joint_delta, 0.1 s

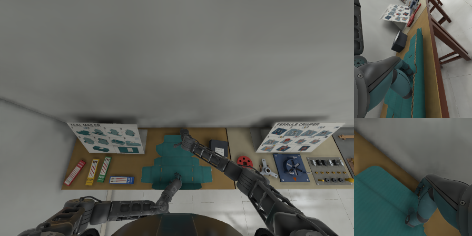R joints 16 18 -65 75 -6 -51 65, 412 -46 766, -11 -1 -99, 99 9 -11, 26, tips 16 18 107, 16 75 108, 6 44 74, -10 40 66. L joints -1 31 -95 95 -57 -53 57, 117 20 778, 39 16 -91, -50 87 -6, 25, tips 15 -28 124, 21 -67 125, 4 -70 125, -12 -70 122. Torso joints 557. Base. Head 0 69. Camera 216 0 1695, 36 0 -93, 0 -100 0

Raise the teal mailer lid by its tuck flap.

R498504492503495500511501t500500500i500500500m500500501r500500501 L502496500473497511516510t508509502i502496502m500500500r500499500 T499 B500500500
